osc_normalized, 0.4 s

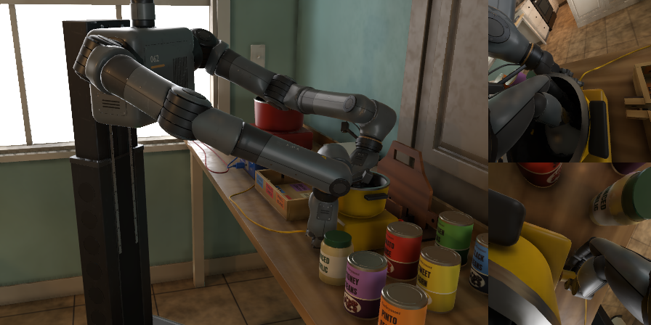R 574 -26 37, -39 67 -63, 18 -62 -76, 12, tips 9 32 122, 25 59 125, 6 63 125, -14 43 56. L 622 47 100, 0 17 -99, 22 96 16, 0, tips 12 -41 124, 23 -46 123, 6 -44 75, -13 -40 67. Base. Camera 892 -1109 574, -42 85 -31, 90 44 1

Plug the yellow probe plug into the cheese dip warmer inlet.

[0.008, -0.001, -0.004, 0.023, -0.024, 0.079, 1.00, 0.000, 0.000, 0.000, 0.000, 0.000, 0.000, 0.000, 0.000, 0.000, 0.000, 0.000, 0.000, 0.000, 0.000, 0.000, 0.000, 0.000, 0.000, 1.00, 0.000, 0.000, 0.000, 0.000, 0.000, 0.000, 0.000, 0.000, 0.000, 0.000, 0.000, 0.000, 0.000, 0.000, 0.000]
